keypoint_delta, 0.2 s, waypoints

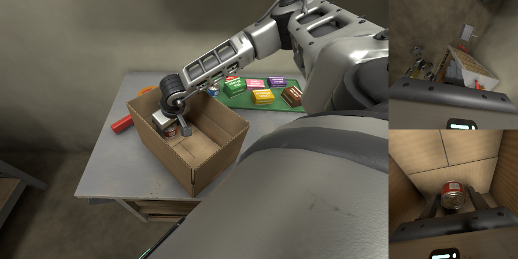R -85 485 372, -18 97 19, -72 0 -69, 69. L -494 246 -59, -6 97 25, -22 -26 94, 0. Base. Head -43 53. Camera 1338, 0 80 60, 100 0 0

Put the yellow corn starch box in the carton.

R500420500500500500500500500 L501500501498498504499501495 B501500500 E500500
